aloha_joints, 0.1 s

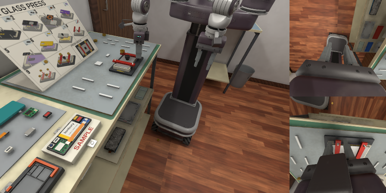R joints 14 21 54 89 1 16 -128, 383 -267 901, 1 0 -100, 92 40 1, 36. L joints -21 29 31 95 1 25 -160, 412 53 949, -1 -1 -100, 0 -100 1, 40. Torso joints 796. Base. Camera 1019 48 1253, -68 -28 -68, -43 90 6
[-0.363, 0.511, 0.549, 1.655, 0.021, 0.432, -2.799, 0.42, 0.239, 0.362, 0.947, 1.546, 0.011, 0.276, -2.231, 0.38, 0.796, 0.000, 0.000, 0.000]

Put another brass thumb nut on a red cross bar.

[-0.363, 0.511, 0.549, 1.655, 0.021, 0.432, -2.799, 0.42, 0.239, 0.365, 0.943, 1.546, 0.016, 0.278, -2.332, 0.22, 0.796, 0.000, 0.000, 0.000]
